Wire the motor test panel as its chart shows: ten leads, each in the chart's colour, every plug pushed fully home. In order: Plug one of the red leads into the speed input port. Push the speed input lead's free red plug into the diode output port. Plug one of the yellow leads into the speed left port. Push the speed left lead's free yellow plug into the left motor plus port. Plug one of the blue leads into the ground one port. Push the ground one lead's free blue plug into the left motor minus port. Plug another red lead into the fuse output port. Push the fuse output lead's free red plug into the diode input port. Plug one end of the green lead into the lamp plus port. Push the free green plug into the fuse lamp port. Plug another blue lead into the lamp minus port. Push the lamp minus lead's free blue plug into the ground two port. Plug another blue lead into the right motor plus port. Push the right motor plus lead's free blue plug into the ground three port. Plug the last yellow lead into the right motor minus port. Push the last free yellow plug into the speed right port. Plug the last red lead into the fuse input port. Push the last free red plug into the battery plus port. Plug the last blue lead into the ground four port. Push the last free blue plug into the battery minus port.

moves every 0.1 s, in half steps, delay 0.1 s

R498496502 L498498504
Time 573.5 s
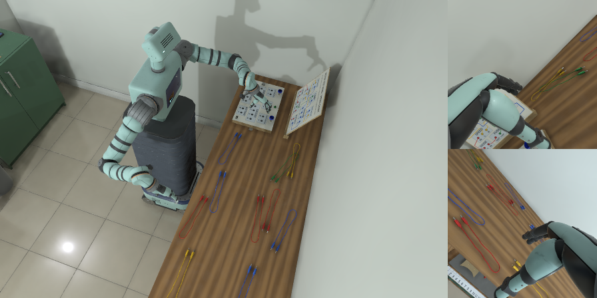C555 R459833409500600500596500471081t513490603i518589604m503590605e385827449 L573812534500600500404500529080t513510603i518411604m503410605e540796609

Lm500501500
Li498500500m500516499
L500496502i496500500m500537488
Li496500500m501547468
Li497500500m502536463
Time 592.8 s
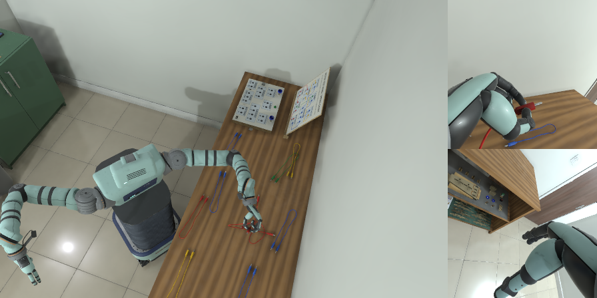C555 R325853330487599492559501419081t513490603i518589604m503590605e289837413 L553829369459546421411500546001t515471591i515453593m505462552e540849477

Lt501488493i502513492
hold
Lm500500501
hold
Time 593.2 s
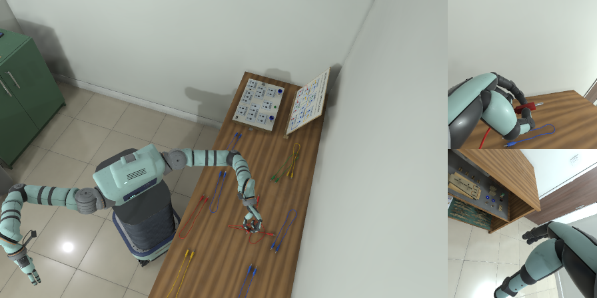C555 R325853330487599492559501419081t513490603i518589604m503590605e289837413 L553830369459545421411500546001t514472591i517453593m505462552e540849478

L500498504
hold
hold
hold
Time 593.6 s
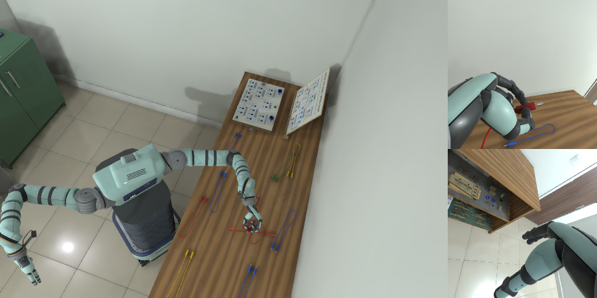C555 R325853330487599492559501419081t513490603i518589604m503590605e289837413 L553830370459545421411500546001t514472591i517453593m505462553e540849478

hold
hold
hold
B499500502
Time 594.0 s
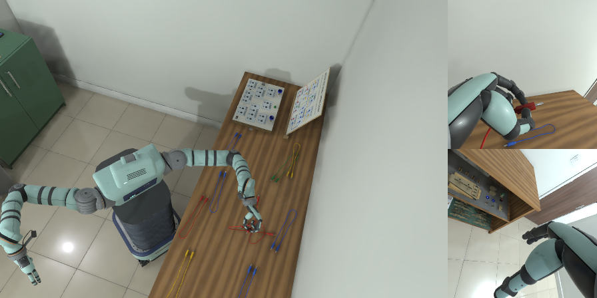C555 R325853330487599492559501419081t513490603i518589604m503590605e289837413 L553830370459545421411500546001t514472591i517453593m505462553e540849478

B493504512
B483510528
B474514544
B467517555
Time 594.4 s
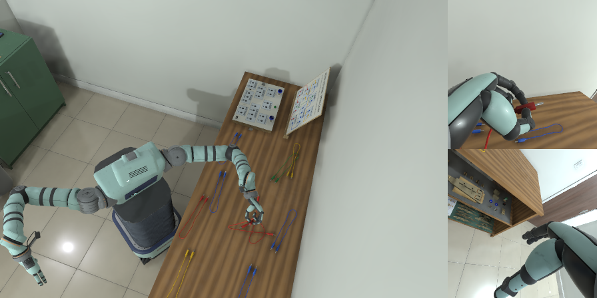C555 R332854330488599492564502423081t513490603i518589604m503590605e291837413 L558830383464546419409499540001t514472591i517453593m505462553e538849488

Lt503488494i501513491 B464519561
B464519561
B468517555
B475514544
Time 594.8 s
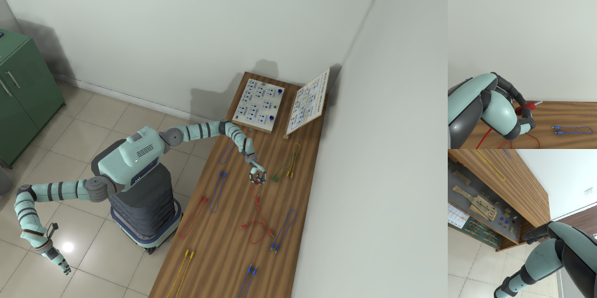C555 R354853339490599489577501436081t513490603i518589604m503590605e298837411 L566830434479545413403500523001t515472591i515453593m505462553e528849530

B484509528
B493504511
hold
hold
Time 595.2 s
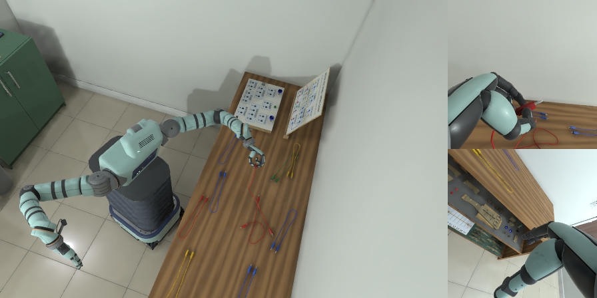C555 R362853343490599488581501441081t513490603i518589604m503590605e302837410 L566830452485545412401500516001t515472591i515453593m505462553e520849549

hold
hold
hold
hold
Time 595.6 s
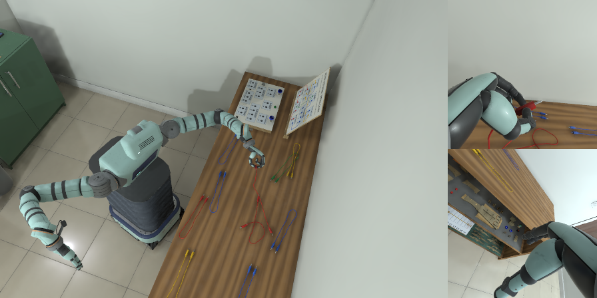C555 R362853343490599489581501441081t513490603i518589604m503590605e302837410 L566830451485545412401500516001t515472591i515453593m505462553e520849550

hold
hold
hold
hold
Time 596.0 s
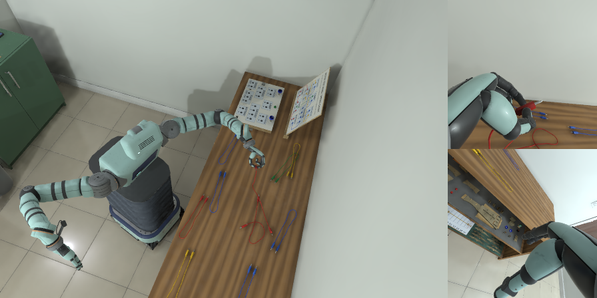C555 R362853342490599489581501441081t513490603i518589604m503590605e302837410 L566830451485545412401500516001t515472591i515453593m505462553e520849550

hold
hold
L491480487496502500500
L481462470492504501500
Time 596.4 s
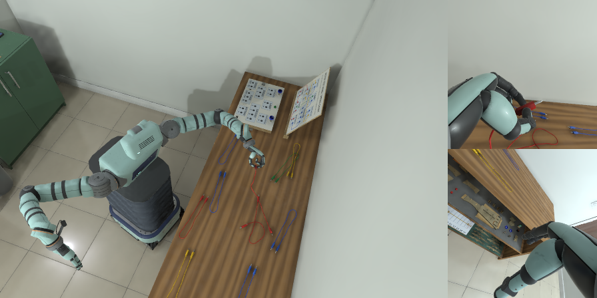C555 R362853343490599489581501441081t513490603i518589604m503590605e302837410 L566829450485545412401500516001t515472591i515453593m505462553e520849550

L471442451488504503500
L467426438483506504500t501486493i503514491
L463418432481508504500
L463416432482508502500t501484491i503516489
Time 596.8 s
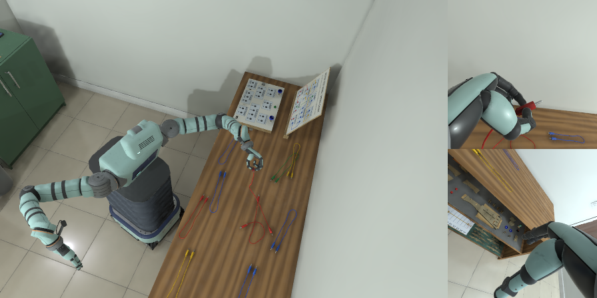C555 R362853342490599489581501441081t513490603i518589604m503590605e302837410 L560816438480535409402499521001t515472591i515453593m505462553e523847540

L465414436482508502500t502482489i504517487
L467410438481506504500t502480488i504519485
L468406442483506504500t503478486i505521483
L471402449483506504500t503476484i505522481
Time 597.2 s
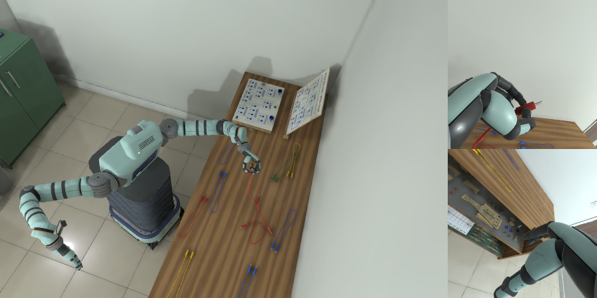C555 R362853342490599489581501441081t513490603i518589604m503590605e302837410 L552796423474523406404500527001t515472591i516453593m505462553e526840523

L475398455483506504500
L480396464483506504500
L487402476488504503500
L491414489492502501500
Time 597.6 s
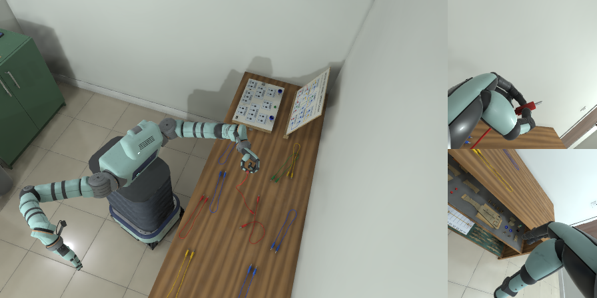C555 R361853342490599489581501441081t513490603i518589604m503590605e302837410 L547774413468512406405500532001t515472591i516453593m505462553e523828507

L496434498
L500456502
L500478504498498502500
Lt503480486i505520484
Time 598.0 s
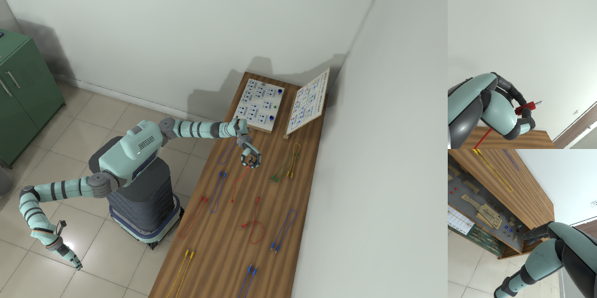C555 R361853342490599489581501441081t513490603i518589604m503590605e301837410 L546761411467510406406500533001t515472591i516453593m505462553e519818500

L501496506t502484490i504516488m500500499
Lt501488493i502513491
hold
hold
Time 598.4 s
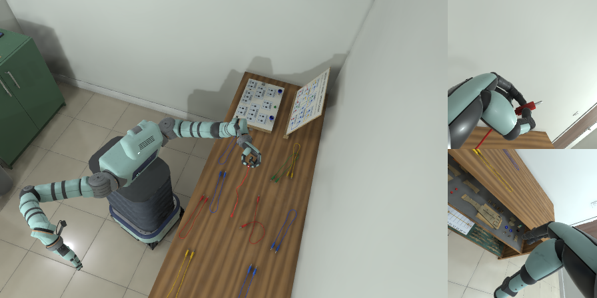C555 R361853342490599489581501441081t513490603i518589604m503590605e302837410 L546761411468509406405500532001t515472591i516453593m505462552e518817500

L499496506
hold
L499496506
hold
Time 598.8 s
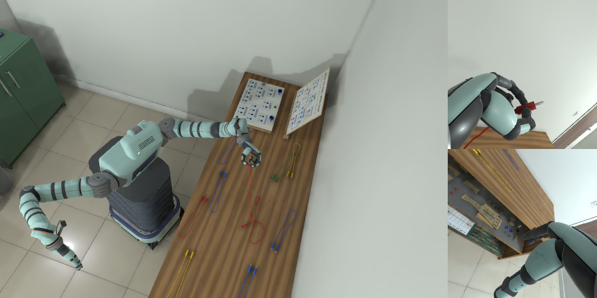C555 R361853342490599489581501441081t513490603i518589604m503590605e301837410 L546761411468509406405500532001t515472591i517453593m505462552e518817500

hold
hold
hold
hold
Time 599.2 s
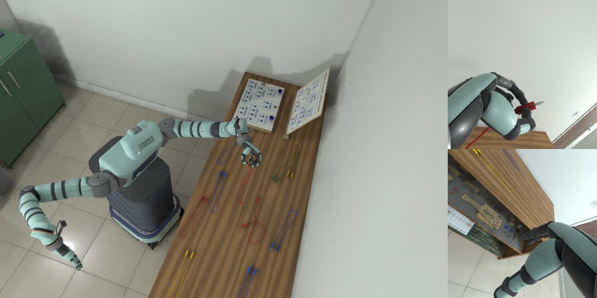C555 R361853342490599489581501441081t513490603i518589604m503590605e302837410 L546761412468509406405500532001t515472591i517453593m505462552e518817500

L496494496500496500500
L495488487500488500500
L491482475500480500500
L486480464500474500500
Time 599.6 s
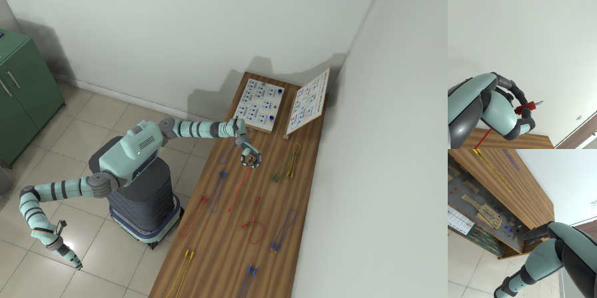C555 R362853342490599489581501441081t513490603i518589604m503590605e302837410 L546759409474509404404499526001t514472591i517453593m505462552e518816499

L487484468500476498500t503485492i501515489m500500501
L490488479500482498500t504483490i502517487
L497492492498490500500t503487493i501513491
Lt503488494
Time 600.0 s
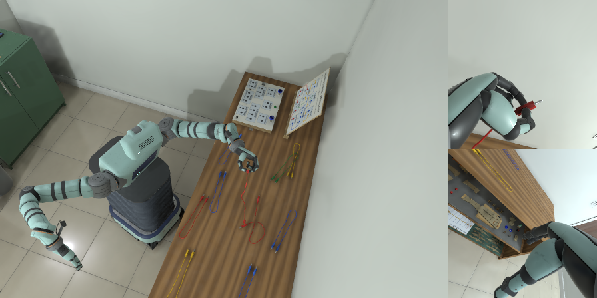C555 R361854342490599489581501441081t513490603i518589604m503590605e302837410 L544757402489509401401500511001t514472591i516453593m505462552e514811494

hold
hold
hold
hold
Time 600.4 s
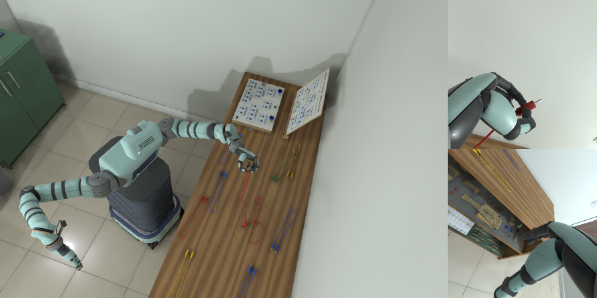C555 R361853342490599489581501441081t513490603i518589604m503590605e302837410 L545757402489508401401500511001t515472591i516453593m505462553e514811494

hold
B500502501
B498509506
B496521514
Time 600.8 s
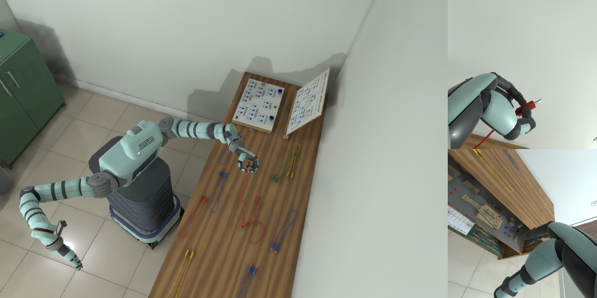C555 R362854342491599489581501442081t513490603i518589604m503590605e302837411 L545757402490509401401500510001t515472591i516453593m505462553e514811494

B495533521
B493543527
B491552533
B489557537
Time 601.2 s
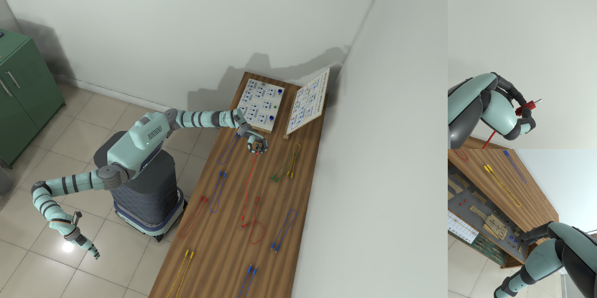C555 R380853356491599488585501448081t513490603i518589604m503590605e313837418 L558757430497508400400500503001t515472591i516453593m505462553e519811515

B489560539
B489561539
B489559538
B490554535
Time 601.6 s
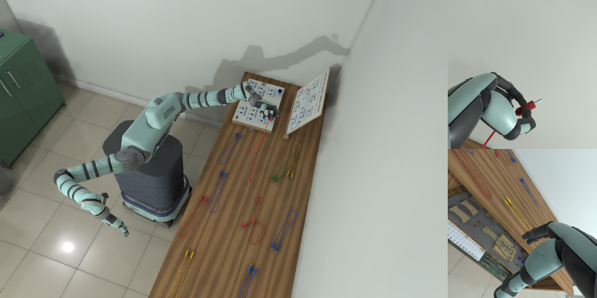C555 R407853381493599487591501458081t513490603i518589604m503590605e332837434 L575757475509508401400500491001t515472591i516453593m505462553e526811554

B491547530
B493538524
B496528518
B498516510
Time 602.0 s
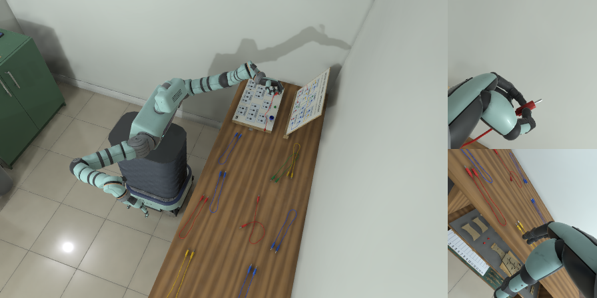C555 R424853402494599486594501466081t513490603i518589604m503590605e347837448 L584757511517508402402500483001t515472591i516453593m505462553e528811586

hold
hold
hold
hold
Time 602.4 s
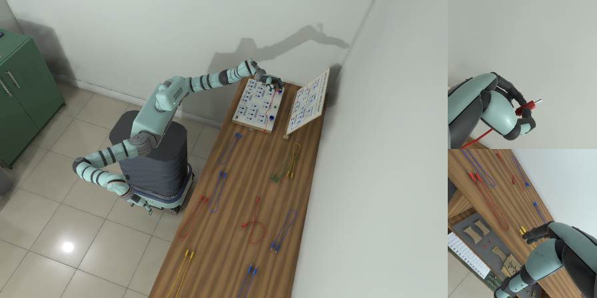C555 R426854403494599487595501467081t513490603i518589604m503590605e349837451 L584757513518509402402500482001t515472591i516453593m505462553e528811592

hold
hold
hold
hold
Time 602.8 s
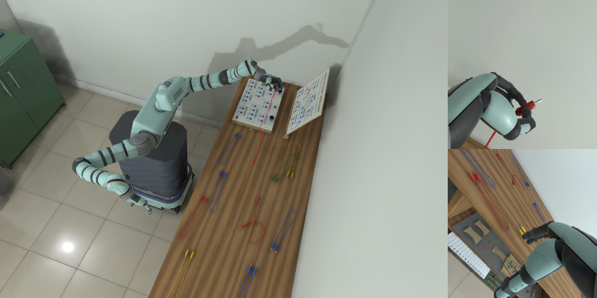C555 R426853404494599486595501467081t513490603i518589604m503590605e349837451 L585757514518508402402500481001t515472591i516453593m505462553e528811592

L496496502
hold
L499498506
hold
